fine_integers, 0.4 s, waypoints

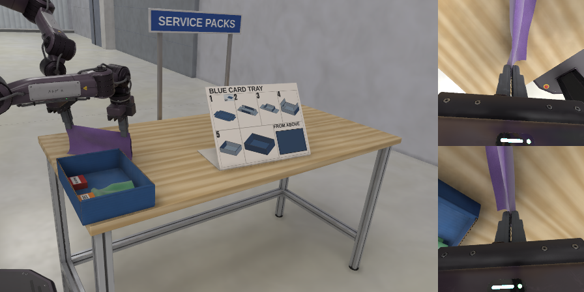R 521 -103 107, 13 13 -98, 70 68 19, 2. L 372 50 107, 18 10 -98, -71 -68 -20, 2. Base. Camera 141 -1214 533, 54 76 -37, 83 -55 7
52061,-10257,10679,11917,28211,2693,200,37198,4988,10705,-27338,11727,-1862,203,0,0,0

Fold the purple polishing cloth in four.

53996,-8405,8196,11848,27972,3051,0,39197,6909,8169,-27120,11539,-1524,0,-4,-19,-3
